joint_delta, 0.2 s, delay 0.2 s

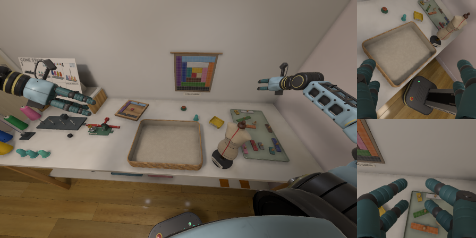R joints -19 83 23 78 82 -37 90, 549 -665 339, 79 -21 -57, -26 -97 0, 25, tips 19 -20 131, 19 20 131, -19 20 131, -19 -20 131. L joints 74 51 -49 84 -63 90 -109, 521 173 436, 2 -74 -68, -82 -40 41, 112, tips 19 66 131, 19 -66 131, -19 -66 131, -19 66 131. Torso joints 778. Base. Camera 126 -29 698, 65 -21 -73, -31 -95 0

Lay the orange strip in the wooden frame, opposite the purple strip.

R500503496500501502503499t500501501i500500501m500500500r500500500 L500499500497500501498500 B489489492
